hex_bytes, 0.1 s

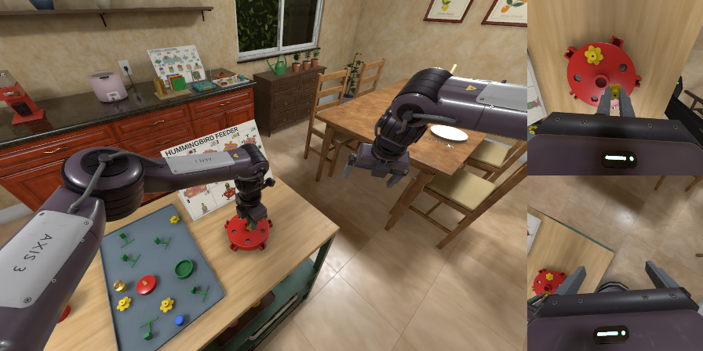R 304 395 430, 9 96 28, 95 1 -32, 110. L -42 586 405, 0 100 -1, 62 -1 -79, 14. Base. Camera 678, 0 66 75, 100 0 0

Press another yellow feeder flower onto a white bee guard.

80080080080080080000086C83B832800800800EB9800800800
